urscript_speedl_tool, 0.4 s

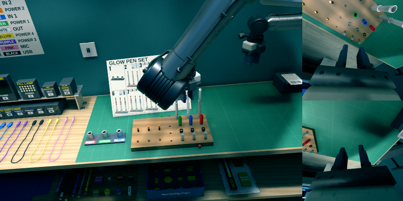R 427 521 1031, 0 100 0, 89 0 46, 32. L 95 545 809, 0 100 0, 92 0 39, 27. Base. Camera 770, -5 56 83, 100 9 0

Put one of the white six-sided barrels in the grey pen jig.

speedl(in_tool([0.000, 0.000, 0.000, 0.00, 0.00, 0.00]), a=5) # right
rq_move(167) # right
speedl(in_tool([0.000, 0.000, 0.000, 0.00, 0.00, 0.00]), a=5) # left
rq_move(181) # left
set_base([0.115, 0.096, -0.536])
